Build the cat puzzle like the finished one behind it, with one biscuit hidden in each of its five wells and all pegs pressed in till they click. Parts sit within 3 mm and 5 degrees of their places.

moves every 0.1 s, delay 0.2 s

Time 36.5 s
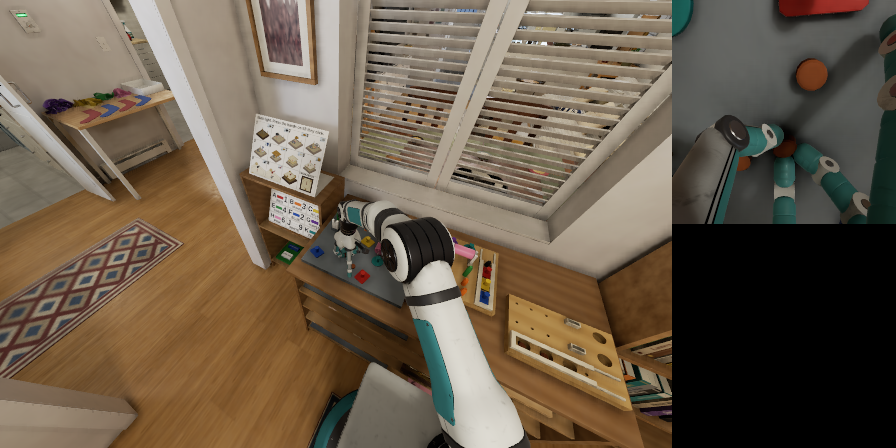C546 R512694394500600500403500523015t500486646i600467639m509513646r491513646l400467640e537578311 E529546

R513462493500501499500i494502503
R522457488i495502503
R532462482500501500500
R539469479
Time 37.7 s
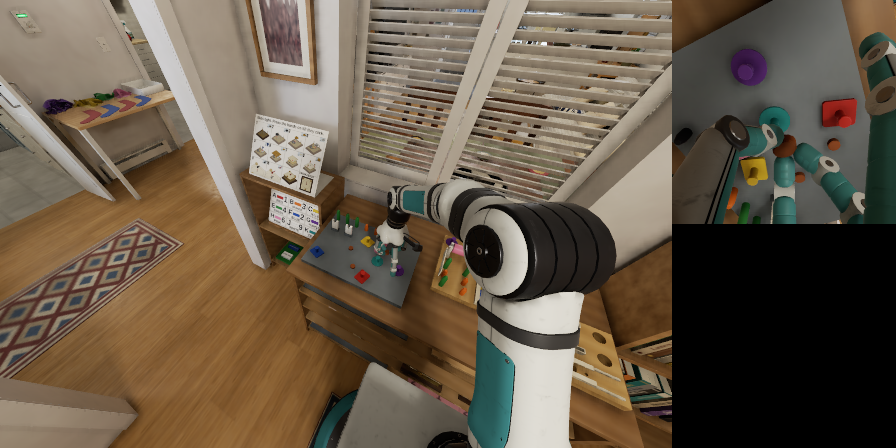C546 R551664375500600500404500526015t500486646i589471645m509513646r491513646l400468640e555548289 E529546

R548498474499501500500
R549499474499502500500
R549499474
R549499474500501499500
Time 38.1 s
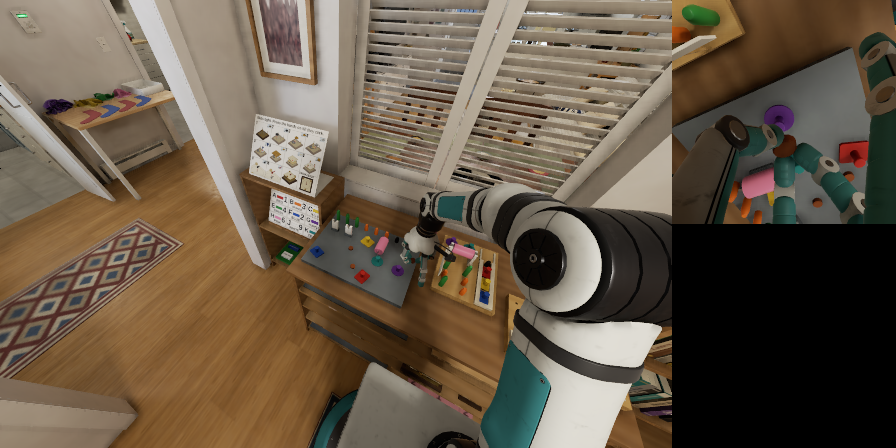C546 R569662366500600501404500527015t500486646i589471645m509513646r491513646l400468640e563544281 E529546

R548500474500501499500
R548500474500502499500
R549501474
R549500474500501500500
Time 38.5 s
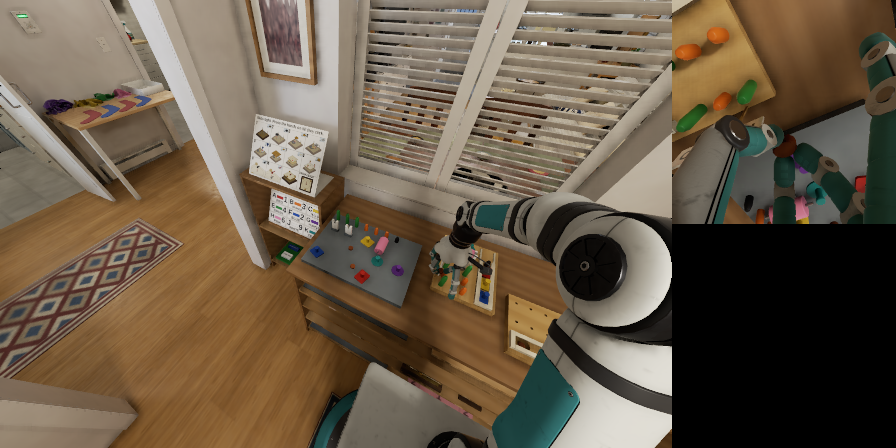C546 R593662355500600500404500530015t500486646i589471645m509513646r491513646l400468640e569541275 E529546

R549500474500501500500t500505498m496495497r502495498
R548500474500502499500
R548500474
R549500474
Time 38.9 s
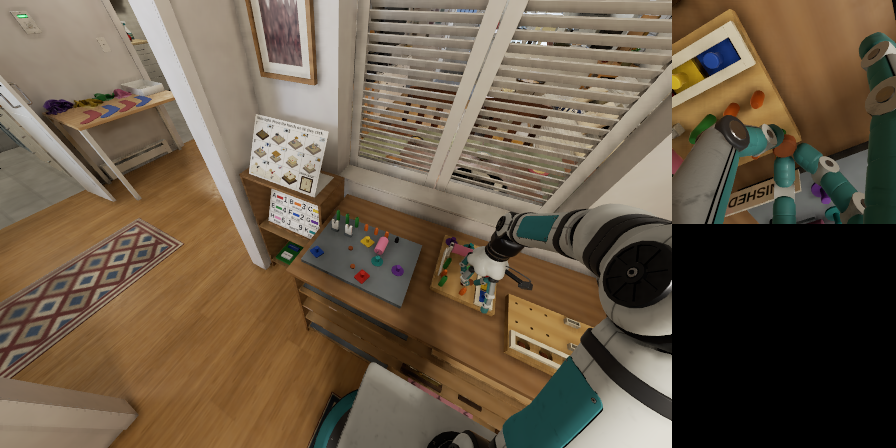C546 R614662344500600500405499532015t500486646i589471645m509513646r491513646l400468640e576540271 E529546

R549500474500501500500
R548501474500502500500
R548501474
R549500475499501499500
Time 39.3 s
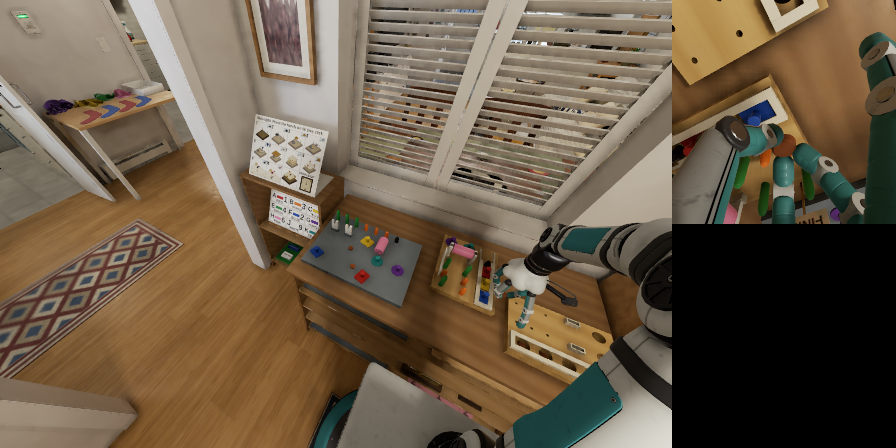C546 R635661334500600501406500533015t500485646i589471645m509513646r491512646l400468640e583541268 E529546

R549500474499501499500
R548501474500502499500
R548503474
R548504475m498496498
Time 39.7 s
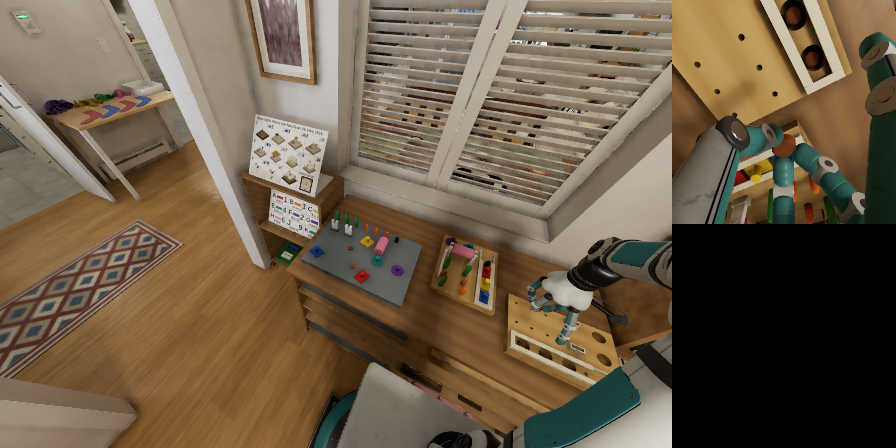C546 R656661323500600500406500535015t500485646i589471645m509513646r491512646l400468640e592544267 E529546

R548505475500501499500
R547508475500502499500
R546511475
R546514476500501500500
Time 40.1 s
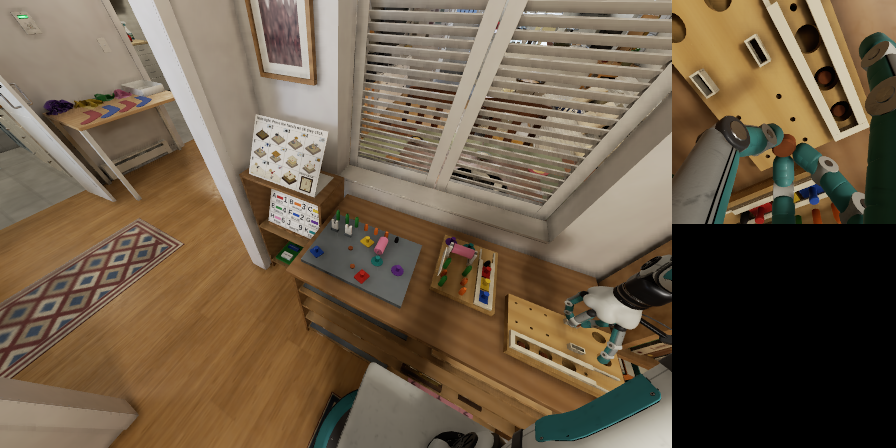C546 R677663313500600500407500537015t500485646i589471645m509513646r491512646l400468640e603550265 E529546

R545519476
R540527478500501499500
R532535482
R522536488500501499500
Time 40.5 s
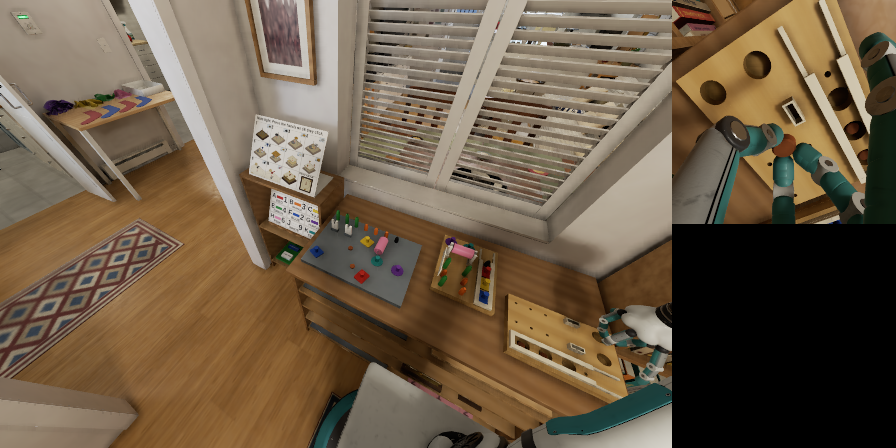C546 R697669303499600500408499538015t500485646i589471645m509513646r491512646l400468640e616560264 E529546

R511529494
R502518498
hold
R498501500
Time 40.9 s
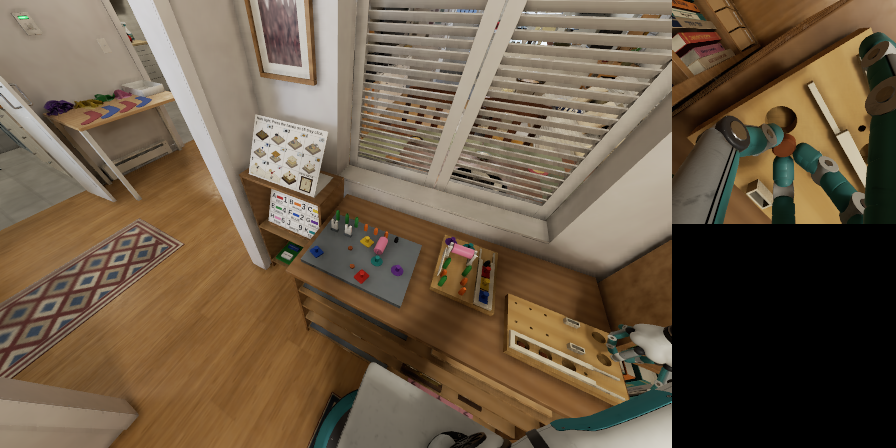C546 R708683297499600500408499540015t500485646i589471645m509513646r491512646l400468640e625571264 E529546

R499500500
hold
R499505501
R499512503
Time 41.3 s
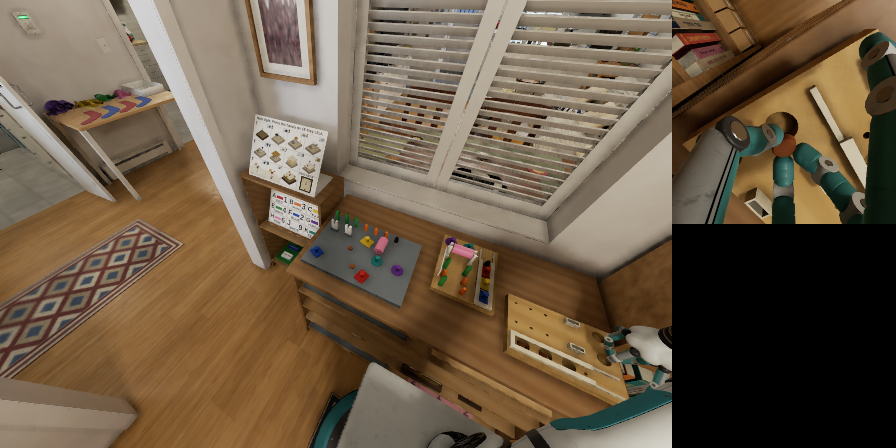C546 R708685297500600500408500540015t500485646i589471645m509513646r491512646l400468640e626572264 E529546

R499517503
R499518502
R499513501t500503498m499498499r502498499
Rt500501500m500499500r500499500
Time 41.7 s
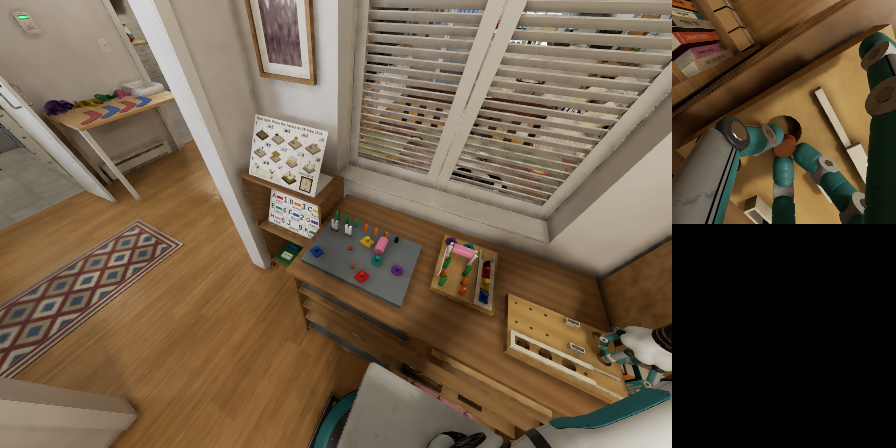C546 R708689298500600500408500540015t500485646i589471645m509513646r491512646l400468640e627574265 E529546

Rt500499500m500501500r499500500
Rm500501500r499501500
Rt500499499m501501499
Rm501501500r499501500
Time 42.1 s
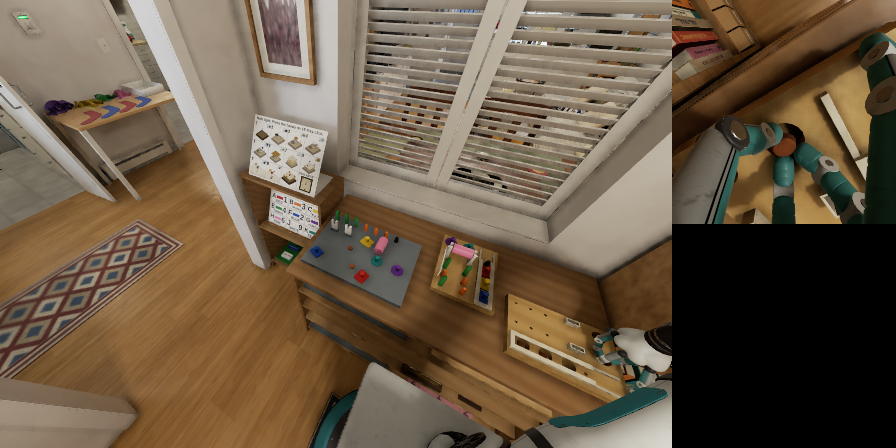C546 R708692299500600500408500540017t500484647i589471645m510513647r490513647l400468640e628576266 E529546

Rt500495500i502499499m503504500r497504500l499500499
Rt500493500i512496493m504505500r497505500l494498495
Rt500495500i516495490m503504500l495498496
Ri516495489l488496490
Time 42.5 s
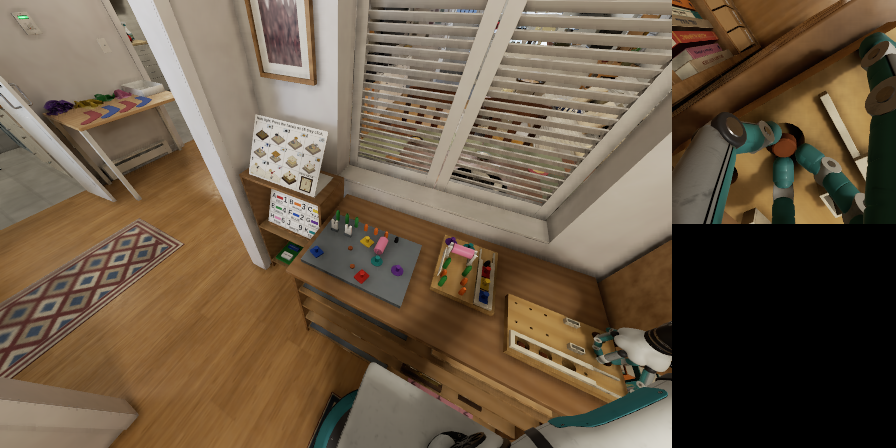C546 R708692299500600500408500540021t500482646i590471645m511515646r489514647l400468640e628576266 E529546

Ri512496491
Ri508497493l492497494
Ri505498496
Rl496499496
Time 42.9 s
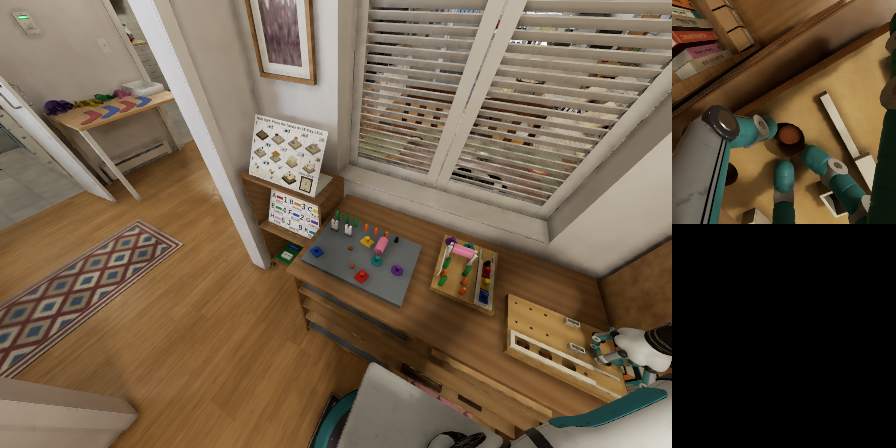C546 R708692299500600500408500540030t500477646i606466635m514519646r486518647l396466637e628576266 E529546

Ri503499497l496499496
hold
Ri501500499
hold
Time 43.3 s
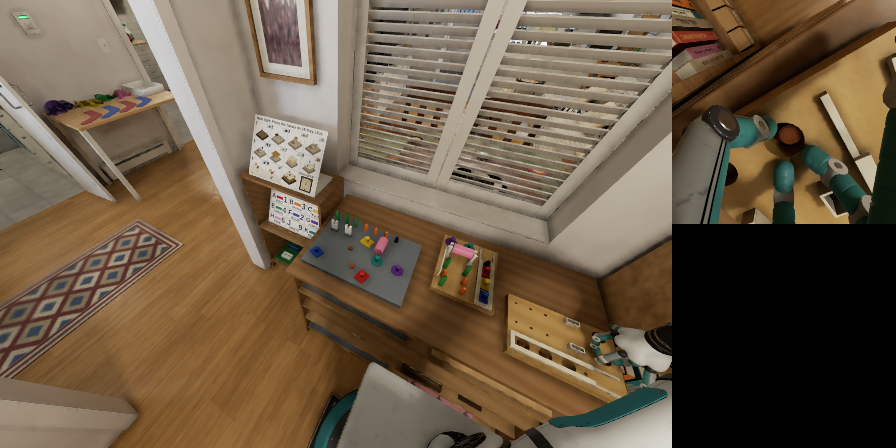C546 R708692299500600500408500540031t500477646i612463630m514519646r486519647l389464631e628576266 E529546

hold
R498500500
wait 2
R499500500
hold
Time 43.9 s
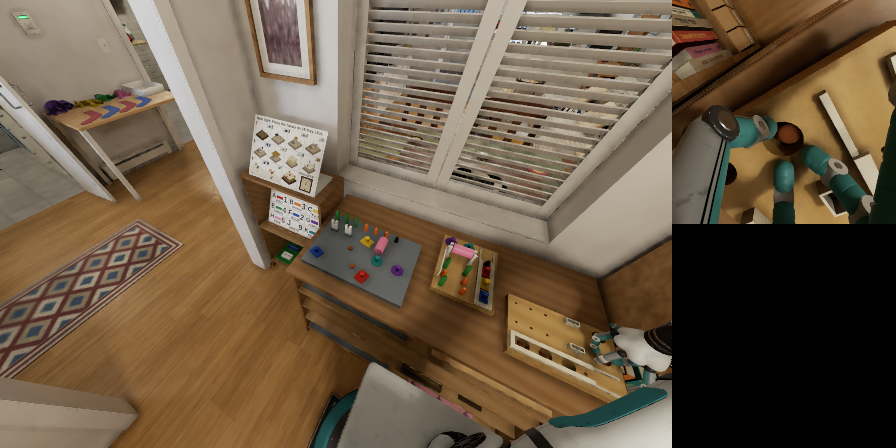C546 R708692299500600500408500540031t500477646i613463629m514519646r486518647l387464629e628576266 E529546

R498500500500499501500t500499500r500501500
R495498500502498506500
R490496500504496511500
R488496501506494514500
R488498501506494515500
R492504500504497510500
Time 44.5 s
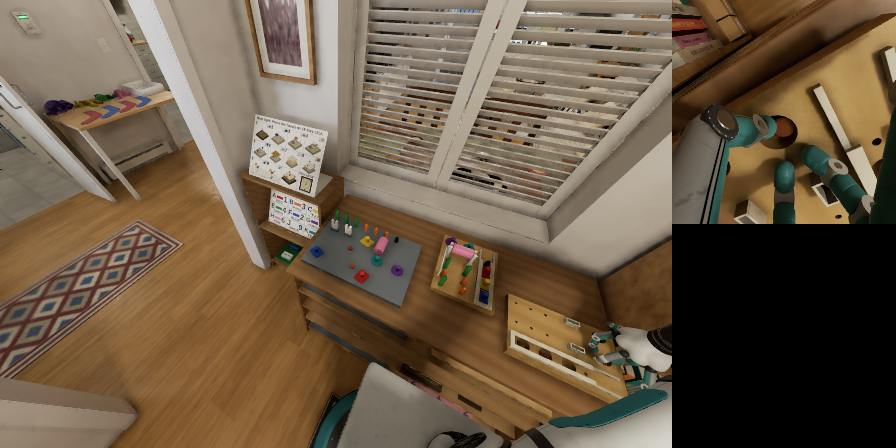C546 R705691299492600503407491537032t500476646i613463629m514519646r486519647l387464629e629577265 E529546

R496510500
R499508501
R501503502
R502501502
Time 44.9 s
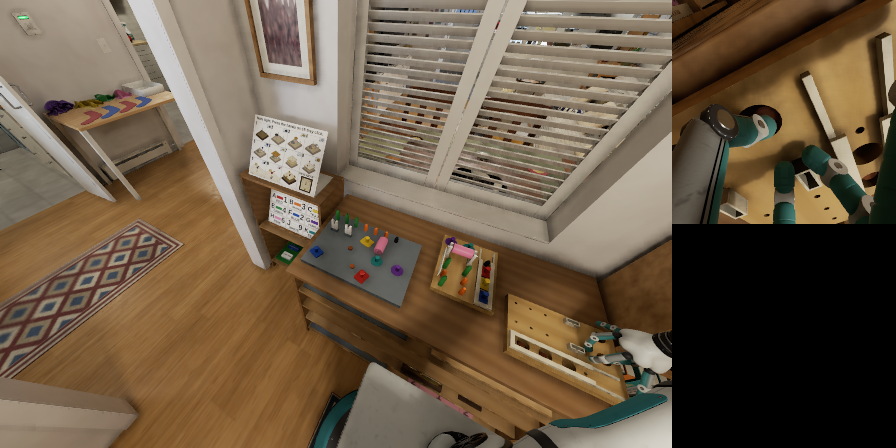C546 R702692300477597507408476531032t500476646i613463629m514519646r486519647l387464629e632583264 E529546

R502500502
R501494501t500498502
R500488501
R499484500t500499501
